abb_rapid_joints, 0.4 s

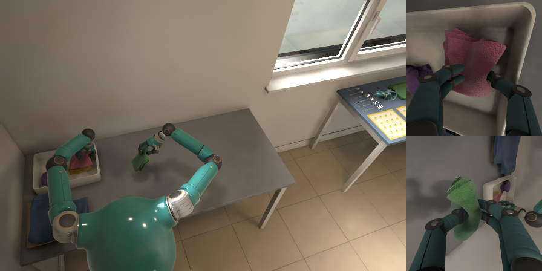R joints 63 62 -35 104 107 -75 -37, 464 -119 232, 3 66 -75, 3 75 66, 9, tips 0 -15 145, 12 11 147, -12 11 146. L joints 99 34 -103 51 -87 74 -48, 639 231 76, 12 30 -95, 8 -95 -29, 38, tips 0 28 146, 12 -26 147, -12 -26 147. Torso joints 474. Base. Camera -556 -102 1567, 61 -22 -76, -27 -96 7
T_ROB_R: MoveAbsJ [63.5,62.3,-35.0,104.4,107.1,-74.8,-37.4], vmax, fine, tool0;
T_ROB_R: g_MoveTo 8.9;
T_ROB_R: Set_thumb [0.0,-15.3,144.7];
T_ROB_R: Set_index [11.5,10.7,146.8];
T_ROB_R: Set_middle [-11.5,10.8,146.3];
T_ROB_L: MoveAbsJ [98.9,34.4,-103.0,50.8,-87.0,73.9,-48.1], vmax, fine, tool0;
T_ROB_L: g_MoveTo 37.6;
T_ROB_L: Set_thumb [0.0,28.5,145.6];
T_ROB_L: Set_index [11.5,-26.3,146.8];
T_ROB_L: Set_middle [-11.5,-26.1,147.0];
Set_torso [474.2];
Set_base [0.0,0.0,0.0];

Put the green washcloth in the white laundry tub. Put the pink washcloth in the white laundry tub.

T_ROB_R: MoveAbsJ [63.4,62.3,-35.0,104.4,107.1,-74.7,-37.4], vmax, fine, tool0;
T_ROB_R: g_MoveTo 0.0;
T_ROB_R: Set_thumb [0.0,-1.9,139.7];
T_ROB_R: Set_index [11.5,-1.1,142.0];
T_ROB_R: Set_middle [-11.5,-0.1,141.7];
T_ROB_L: MoveAbsJ [98.9,36.3,-102.1,52.8,-86.5,72.7,-48.0], vmax, fine, tool0;
T_ROB_L: g_MoveTo 48.3;
T_ROB_L: Set_thumb [0.0,32.9,145.6];
T_ROB_L: Set_index [11.5,-32.5,146.7];
T_ROB_L: Set_middle [-11.5,-32.7,146.8];
Set_base [0.0,-0.1,0.0];
